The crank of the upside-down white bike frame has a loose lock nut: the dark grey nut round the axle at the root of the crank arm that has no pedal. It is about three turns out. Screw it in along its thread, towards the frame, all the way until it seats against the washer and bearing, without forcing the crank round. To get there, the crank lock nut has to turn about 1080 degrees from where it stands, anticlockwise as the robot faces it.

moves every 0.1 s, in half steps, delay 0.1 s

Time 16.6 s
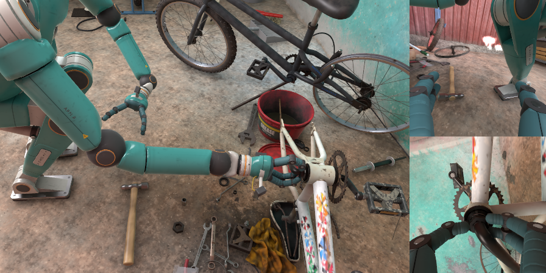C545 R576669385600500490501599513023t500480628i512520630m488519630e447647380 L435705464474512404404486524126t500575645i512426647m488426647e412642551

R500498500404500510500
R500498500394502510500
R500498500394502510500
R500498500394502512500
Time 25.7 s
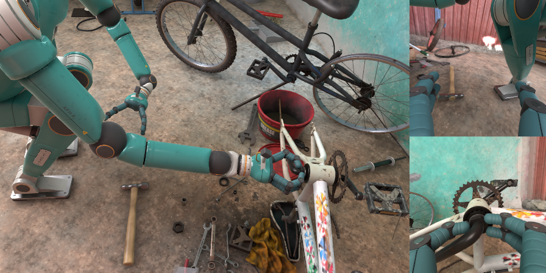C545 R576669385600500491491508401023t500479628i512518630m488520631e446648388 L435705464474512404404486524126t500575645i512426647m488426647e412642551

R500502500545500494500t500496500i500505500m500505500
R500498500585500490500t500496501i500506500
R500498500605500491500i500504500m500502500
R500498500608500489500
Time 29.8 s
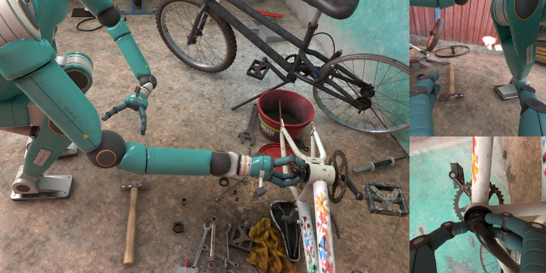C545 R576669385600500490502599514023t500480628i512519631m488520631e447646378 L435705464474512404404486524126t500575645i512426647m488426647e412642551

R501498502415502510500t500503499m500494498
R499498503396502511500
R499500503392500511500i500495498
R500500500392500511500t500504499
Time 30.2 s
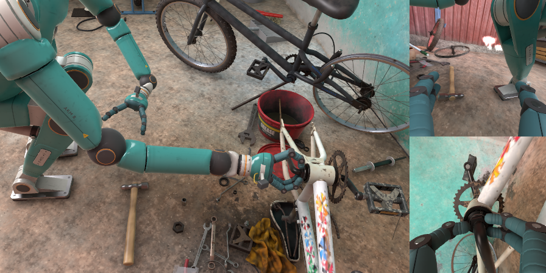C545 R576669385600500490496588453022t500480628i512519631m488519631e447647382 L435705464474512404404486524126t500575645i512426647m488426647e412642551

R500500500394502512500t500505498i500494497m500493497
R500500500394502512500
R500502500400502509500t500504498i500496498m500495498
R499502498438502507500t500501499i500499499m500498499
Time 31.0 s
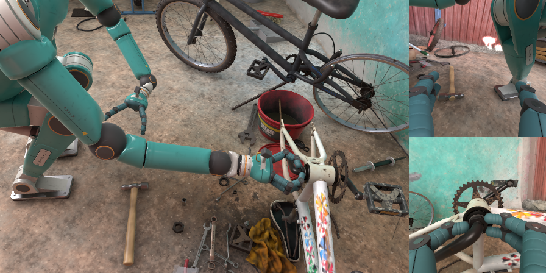C545 R576669385600500491491509401025t500478629i512519631m488520631e446648386 L435705464474512404404486524126t500575645i512426647m488426647e412642551

R500500500586500492500i500505500
R500500500604500489500
R500500500606500488500
R499500498606498490500
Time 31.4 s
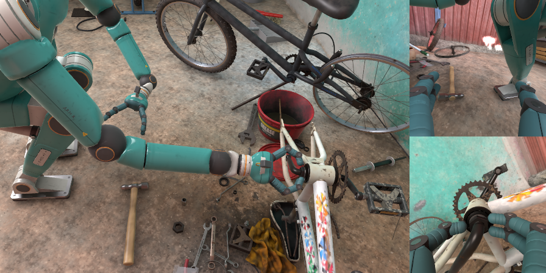C545 R576669385599500490493566426033t500474629i512525631m488525631e447647383 L435705464474512404404486524126t500575645i512426647m488426647e412642551

R500498500608498489500t500506500i500496500m500495500
R500498500608500489500t500507500i500495500
R500500500599500489500i500495500m500494500
R500498500562500492500i500500499m500500499
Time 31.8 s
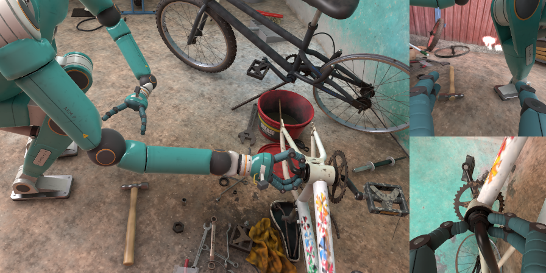C545 R576669385599500490500600497025t500479630i512522631m488522631e447646379 L435705464474512404404486524126t500575645i512426647m488426647e412642551

Rt500497499i500499499m500499499
R499500498503498501500t500500498i500497498m500497498
Rt500502498i500494498m500494498
Rt500504498m500494498
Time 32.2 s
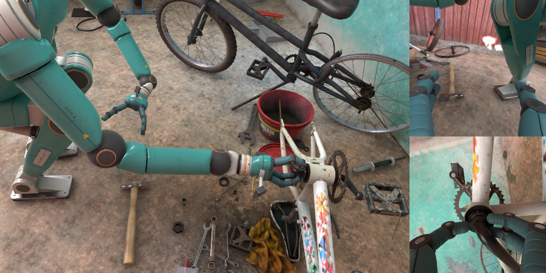C545 R576669385600500491501599515024t500479628i512521630m488521631e447646378 L435705464474512404404486524126t500575645i512426647m488426647e412642551

R500498500492502501500t500504499i500494499m500494498
R500498500454502504500t500505499
R500498500414500508500
R502498499398500510500i500495498m500494497
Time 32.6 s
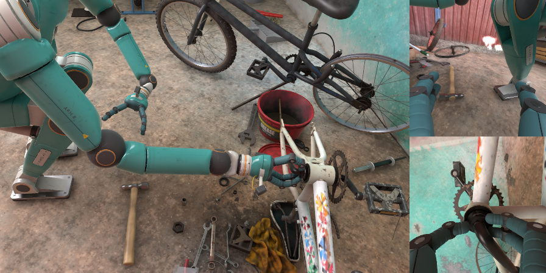C545 R576669385599500490499600491023t500480629i512520630m488520631e447647380 L435705464474512404404486524126t500575645i512426647m488426647e412642551

R502500499394502512500t500504498
R502500499394502510500
R502500499392500511500
R502500499392500512500
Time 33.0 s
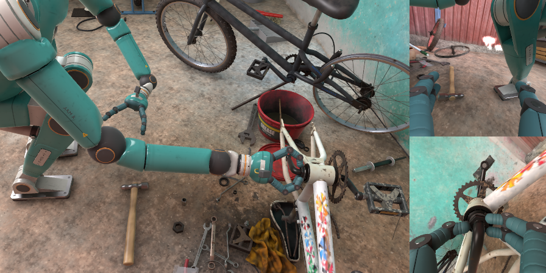C545 R576669385600499490493562422023t500480629i512519630m488520631e446648384 L435705464474512404404486524126t500575645i512426647m488426647e412642551

R500500500401502511500t500504498i500496498m500496498
R500500500438502507500t500501500i500499500m500499500
R502500499477500503500t500499500i500501500m500501500
Rt500498500i500503500m500503500
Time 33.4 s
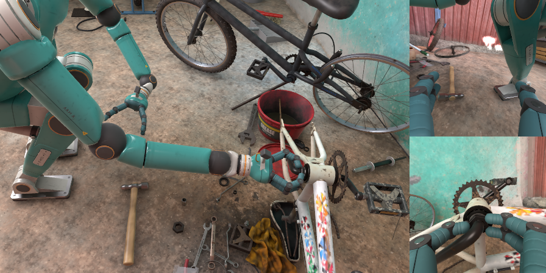C545 R576669385600500490490509401023t500479629i512519630m488519631e446648387 L435705464474512404404486524126t500575645i512426647m488426647e412642551

R500500500508500499500t500496500i500504500m500504500
R500498500545500494500t500496501i500504500m500505500
R500500500585498490500t500497500i500503500m500503500
R499500498604498489500i500502500m500502500
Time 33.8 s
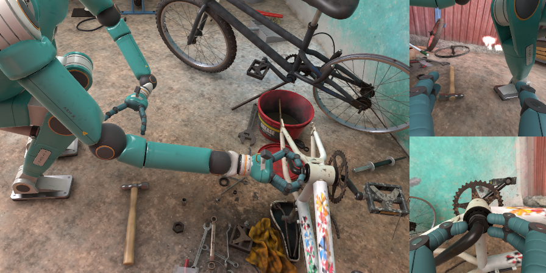C545 R576669385600499490491531406031t500475629i512523630m488524631e446648384 L435705464474512404404486524126t500575645i512426647m488426647e412642551

R499500498606500490500t500499500
R500498500608500489500
R500500500608498489500t500505501i500496500m500495500
R499500498606498488500i500495500
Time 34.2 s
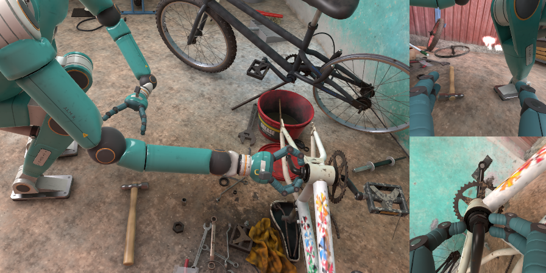C545 R576669385599500490496591459033t500474629i512524630m488525631e447647380 L435705464474512404404486524126t500575645i512426647m488426647e412642551

R499500498599500489500t500505500i500495500m500495500
R500500500562500493500t500503500i500495500m500495500
Rt500502500i500495500m500500499
R500498500503498501500t500499500i500501500m500500499
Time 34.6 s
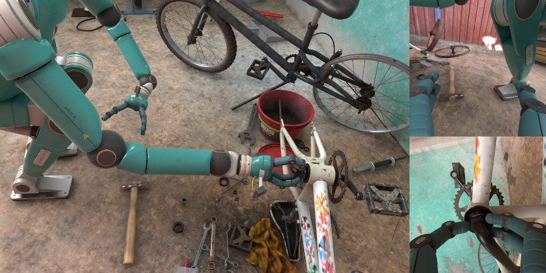C545 R576669384599500490502599515023t500480630i512519631m488520631e447646378 L435705464474512404404486524126t500575645i512426647m488426647e412642551

Rt500500499i500499499m500497499
R502498499500500500500t500502498i500497498m500495498
R503498501492500501500t500501499i500497499m500496499
R501498502454500504500
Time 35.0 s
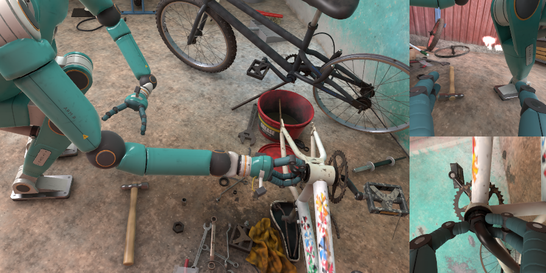C545 R576669384600500490501599514023t500480629i512519630m488520631e447646378 L435705464474512404404486524126t500575645i512426647m488426647e412642551

R501498502414502508500t500501499i500497499m500496499
R501500502398502510500t500502499
R501500502394500512500i500496499
R501500502394500510500t500503498i500496498m500496498
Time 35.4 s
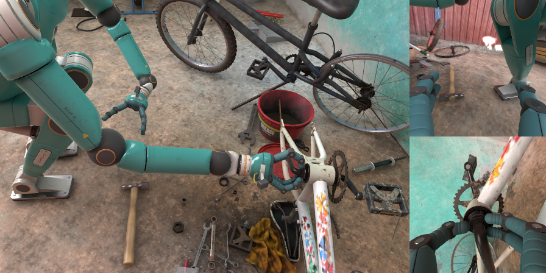C545 R576669385600500490495588453022t500480629i512519630m488519631e446647382 L435705464474512404404486524126t500575645i512426647m488426647e412642551

R500500500394500510500t500504498m500495498
R500500500394502510500i500495498
R500502500400502509500t500503499i500497499m500496499
R500502500438502507500t500501500i500499500m500499500
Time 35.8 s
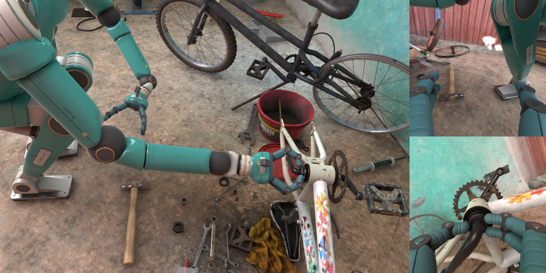C545 R576669385600499490491536407022t500479629i512518630m488519630e446648385 L435705464474512404404486524126t500575645i512426647m488426647e412642551

R500500500477500503500t500499500i500501500m500501500
Rt500498500i500503500m500503500
R500500500506500500500t500496500i500504500m500504500
R500500500546500496500t500496500i500505500m500504500
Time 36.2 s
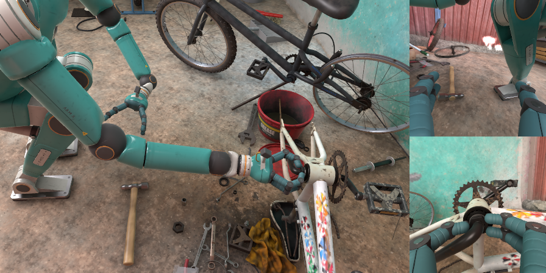C545 R576669385600500490491509401025t500478629i512520630m488521631e446648386 L435705464474512404404486524126t500575645i512426647m488426647e412642551

R500500500588500492500i500505500m500503500
R499500498604500489500i500503500m500502500
R499500498606498488500t500499501
R499498498606498490500
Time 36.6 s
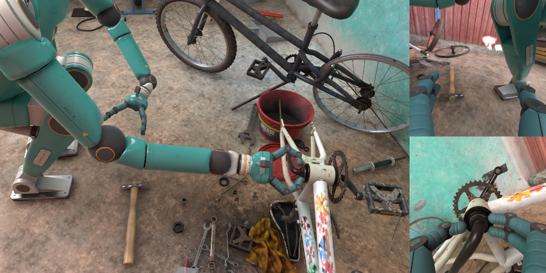C545 R576669385599500490492559419033t500475629i512524631m488524631e446647384 L435705464474512404404486524126t500575645i512426647m488426647e412642551

R500498500606498490500t500506501i500496500m500495500
R500500500606500490500t500506500i500495500
R501502497600500491500i500495500m500495500
R502498499562500493500t500503500i500495500m500500499
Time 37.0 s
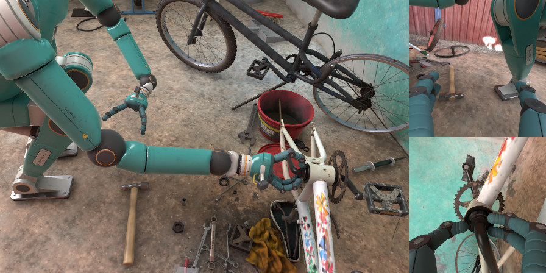C545 R576669385600500490499600497026t500479630i512521631m488522631e447646379 L435705464474512404404486524126t500575645i512426647m488426647e412642551

R500498500521500498500t500499500i500501500
R500498500504500498500t500499499i500499499m500497499
Rt500501498i500497498m500495499
Rt500501499m500496499
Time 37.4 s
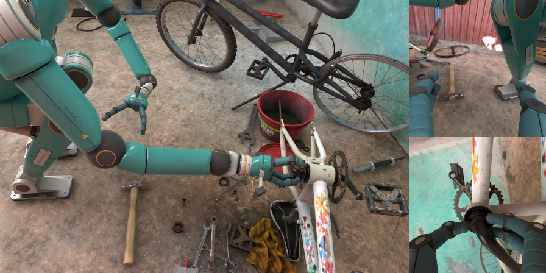C545 R576669384600500490502599516025t500479629i512521631m488521630e447646378 L435705464474512404404486524126t500575645i512426647m488426647e412642551

R500498500492500501500i500498499
R500498500454500504500
R500498500414500508500t500501499i500497499
R500498500396502511500m500496498
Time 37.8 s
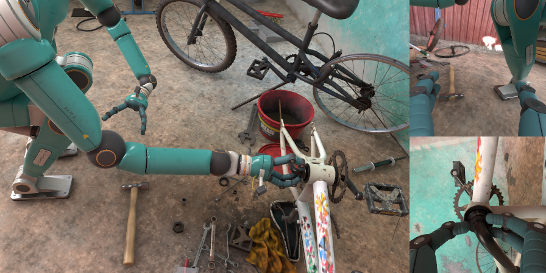C545 R576669385600500490500600491024t500480628i512520630m488520631e447647379 L435705464474512404404486524126t500575645i512426647m488426647e412642551

R500498500394502512500t500502499
R500500500394500510500i500496499
R500500500392500511500t500503499m500495498
R500500500392502511500
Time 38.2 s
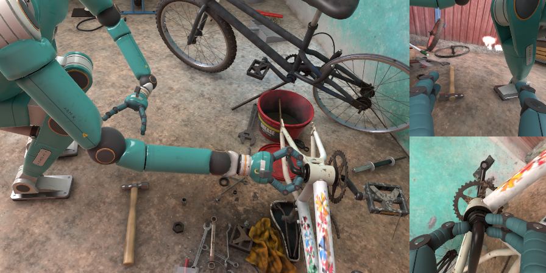C545 R576669385600500491493562422023t500479628i512519630m488520630e446647383 L435705464474512404404486524126t500575645i512426647m488426647e412642551

R500500500401502511500t500503499i500498499m500496499
R500500500438500507500t500501500i500499500m500499500
R502500499477500503500t500499500i500501500m500501500
Rt500498500i500503500m500503500
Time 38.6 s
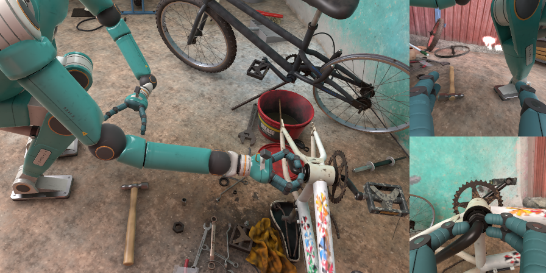C545 R576669385600500490490508401023t500479628i512519630m488520631e446648386 L435705464474513404404486524126t500575645i512426647m488426647e412642551

R500500500508500499500t500496500i500504500m500504500
R500500500546500496500i500504500m500504500
R500500500586498492500
R500500500604498489500i500502500
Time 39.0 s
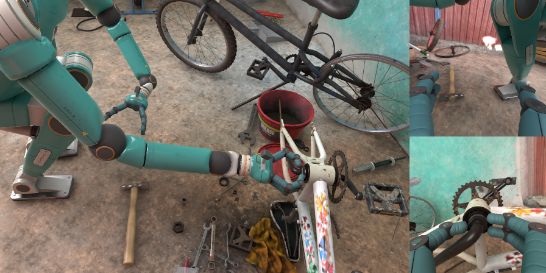C545 R576669385599500490490523403030t500476628i512522630m488523631e446648386 L435705464474513404404486524126t500575645i512426647m488426647e412642551

R499500498608500489500t500499501i500502500m500501500
R500500500608500489500
R500498500606500488500t500505501i500496500m500496500
R499500498606498488500m500495500
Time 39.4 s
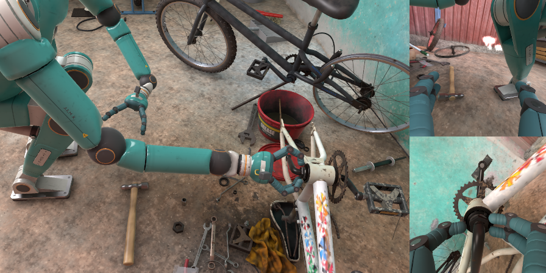C545 R576669385600500490495586450033t500474629i512525630m488525631e447647381 L435705464474512404404486524126t500575645i512426647m488426647e412642551

R500500500599498489500t500505500i500495500m500495500
R500500500562500493500t500503500i500495500m500495500
Rm500501500
R500498500t500497500i500500501m500499499
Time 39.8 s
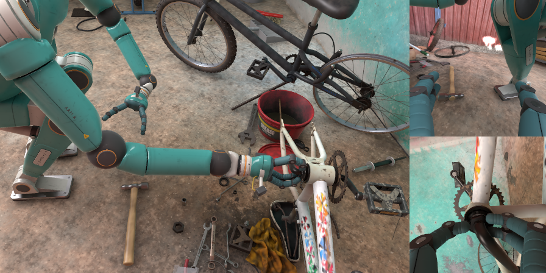C545 R576669384599500490502599515023t500480630i512519631m488520631e447646378 L435705464474512404404486524126t500575645i512426647m488426647e412642551

R500498500500498500500t500500498i500499499m500497498
Rt500502498i500497498m500495498
hold
hold
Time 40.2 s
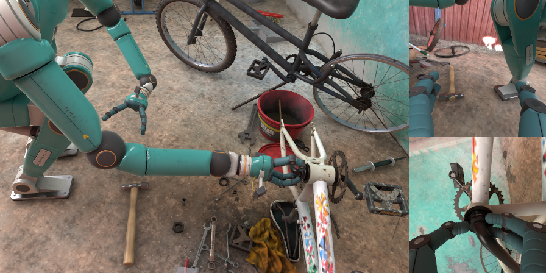C545 R576669384600500491502599515023t500480628i512519630m488520631e447646378 L435705464474512404404486524126t500575645i512426647m488426647e412642551

R500498500465502504500
R501498502428502509500m500496498
R501498502415500510500t500503499i500496499m500495498
R501500502414500508500i500495499m500494498
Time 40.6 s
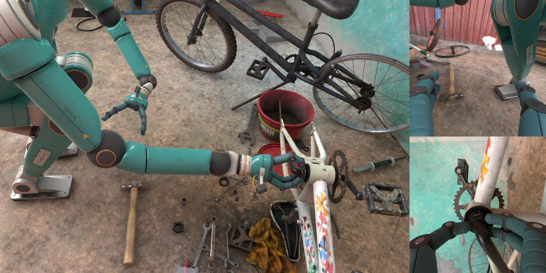C545 R576669385600500490498598480022t500480628i512519630m488520631e447647380 L435705464474512404404486524126t500575645i512426647m488426647e412642551

R500500500414500508500t500504499
R500500500419502508500t500505498i500495498m500493498
R500500500436502507500
R502500499455500506500
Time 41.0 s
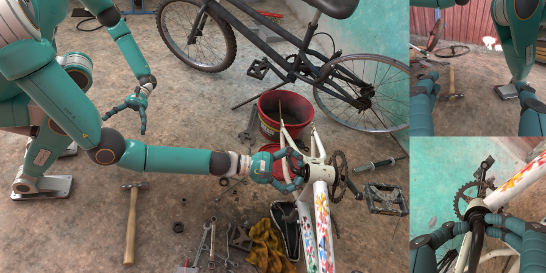C545 R576669385600500490493568427022t500480629i512518631m488519631e446647383 L435705464474512404404486524126t500575645i512426647m488426647e412642551

R502500499463500505500t500504498i500496498m500495498
R502500499464500502500
R502500499464500502500
R502500499465502504500t500505498m500494498
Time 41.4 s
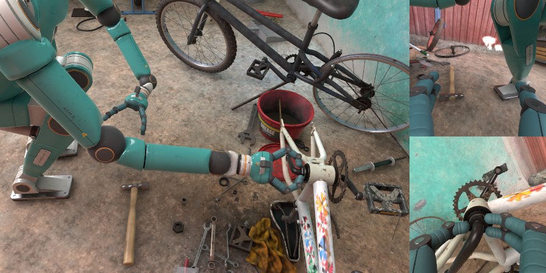C545 R576669385600499491492544410022t500479629i512518630m488519631e446648384 L435705464474513404404486524126t500575645i512426647m488426647e412642551

R502500499465502504500
R500502500467500503500
R500500500508500499500m500494497
hold
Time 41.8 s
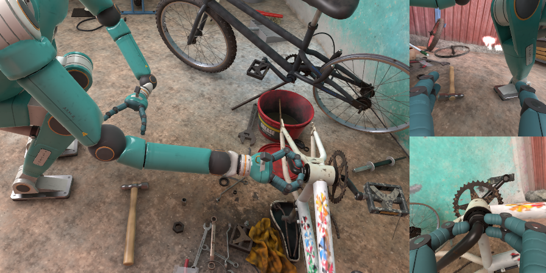C545 R576669385600499490491523403022t500479629i512518630m488520631e446648385 L435705464474512404404486524126t500575645i512426647m488426647e412642551

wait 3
Rt500504498i500498499m500495497
Rt500501500i500499500m500499500
Rt500499500i500501500m500501500
Rt500497500i500503500m500503500
Rt500496500i500504500m500504500
Rt500495500i500506500m500505500
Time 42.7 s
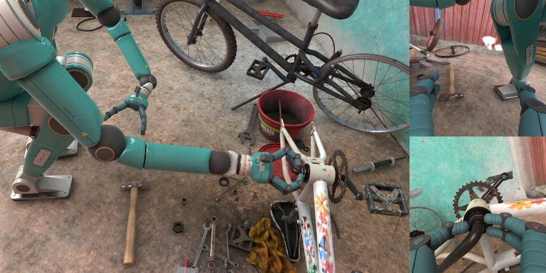C545 R576669385599499490491531405026t500477629i512519630m488521631e446648385 L435705464474512404404486524126t500575645i512426647m488426647e412642551

Rt500490501i500512501m500510500
Rt500492501i500510500
Ri500507500m500506499
Rm500502499
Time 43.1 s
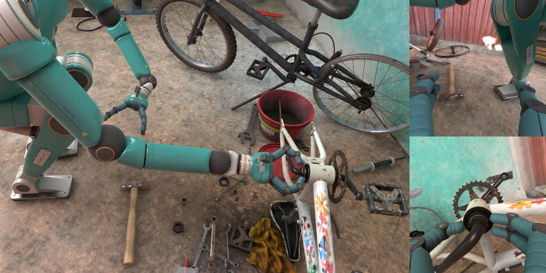C545 R576669385599499490491531405044t500468629i512530631m488530631e446648385 L435705464474512404404486524126t500575645i512426647m488426647e412642551

hold
R500502500
hold
R501502502501500502500
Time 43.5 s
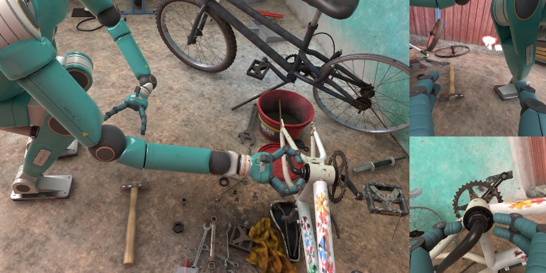C545 R576669385599499490491531405047t500467630i512531631m488531631e446648385 L435705464474513404404486524126t500575645i512426647m488426647e412642551

R499502503503500501500
R496500502511500500500
R496500500519500499500
R496500500525500498500
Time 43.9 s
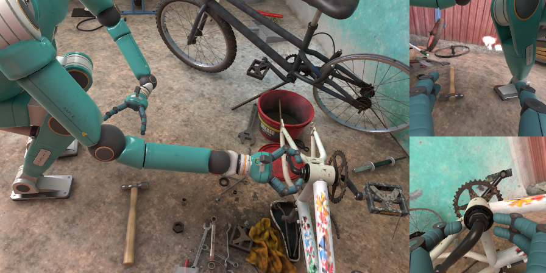C545 R575669385600500490491539408047t500467630i512531631m488531631e445648385 L435705464474512404404486524126t500575645i512426647m488426647e412642551

R496500500523500497500
R489500500513500499500
R481500501t500498504i500506507m500506507
R467502503t500493511i500513516m500513516
